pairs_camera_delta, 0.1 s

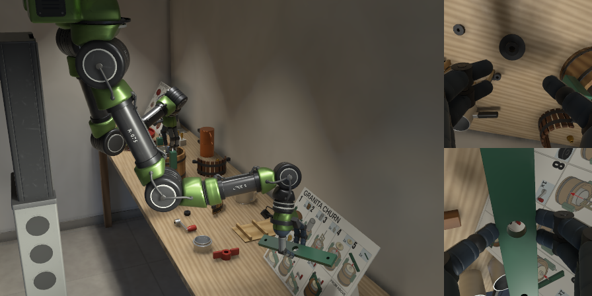R 218 295 1371, 34 78 53, 56 -62 55, 34, tips 0 -27 145, 12 24 146, -12 24 146. L -231 -15 2024, -2 94 34, -54 -29 79, 50, tips 0 34 145, 12 -33 146, -12 -33 146. Base. Camera 1753, 2 -94 -34

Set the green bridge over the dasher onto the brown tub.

R: position x=-38 y=-24 z=+28 rotation rx=-8.4 ry=-29.9 rz=-7.5 grip=-15 thumb thumb_x=+0 thumb_y=+20 thumb_z=-7 index index_x=+0 index_y=-17 index_z=-5 middle middle_x=+0 middle_y=-17 middle_z=-5 | L: position x=+0 y=+0 z=+0 grip=+1 thumb thumb_x=+0 thumb_y=+0 thumb_z=+0 index index_x=+0 index_y=+0 index_z=+0 middle middle_x=+0 middle_y=+0 middle_z=+0 | base forward=+0 left=+0 turn_left=+0.0
